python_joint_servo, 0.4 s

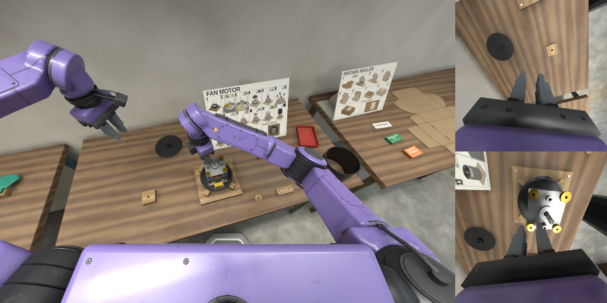R joints 63 0 111 87 9 137 85, 431 89 186, -1 0 -100, -86 -51 1, 23. L joints 157 66 31 112 80 105 -105, 443 348 327, 0 -1 -100, -97 26 0, 23. Torso joints 837. Base. Head 0 57. Camera 120 0 719, 54 0 -84, 0 -100 0
right.servo_j([1.099, 0.005, 1.941, 1.514, 0.160, 2.388, 1.476])
right.gripper.move(0.023)
left.servo_j([2.738, 1.153, 0.536, 1.956, 1.390, 1.829, -1.840])
left.gripper.move(0.023)
torso.move(0.837)
base.move(0.000, 0.000, 0.000)
head.move(0.002, 1.001)

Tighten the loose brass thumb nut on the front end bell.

right.servo_j([1.262, 0.050, 1.779, 1.514, 0.494, 2.165, 0.526])
head.move(0.002, 0.999)
